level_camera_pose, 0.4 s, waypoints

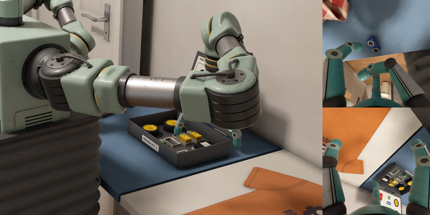R 151 513 1177, 0 100 0, -66 0 75, 142, tips 0 -82 147, 71 41 147, -71 41 147. L -248 648 1563, -14 98 15, 69 20 -70, 57, tips 0 -28 102, 36 -21 147, -35 -20 147. Base. Camera 1494, 2 37 93, 100 -6 0
R538628544500600500434500575142t500500500i500500500m500500500 L438662641486598515569520430057t500500500i500500500m500500500 B500500500

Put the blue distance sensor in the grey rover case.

L438675641486598515569520430057t500500499
